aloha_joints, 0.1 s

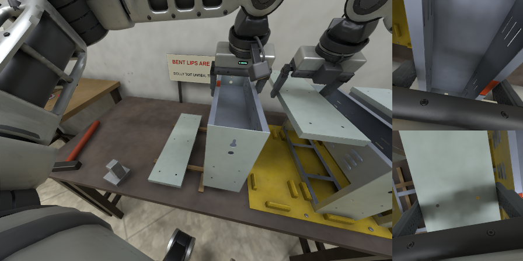R joints 102 26 -79 82 84 -93 45, 547 -93 247, 33 7 -94, 20 -98 0, 108. L joints 119 24 -96 97 97 -91 84, 469 72 256, 33 7 -94, -21 98 0, 100. Torso joints 222. Base. Camera 117 33 421, 68 29 -67, 40 -92 0
[2.072, 0.419, -1.668, 1.698, 1.690, -1.593, 1.467, 0.91, 1.779, 0.446, -1.380, 1.438, 1.474, -1.629, 0.783, 0.98, 0.222, 0.000, 0.000, 0.000]

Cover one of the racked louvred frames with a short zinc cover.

[2.048, 0.242, -1.666, 1.531, 1.678, -1.582, 1.475, 0.82, 1.807, 0.500, -1.365, 1.362, 1.491, -1.652, 0.657, 0.89, 0.223, 0.000, 0.000, 0.000]
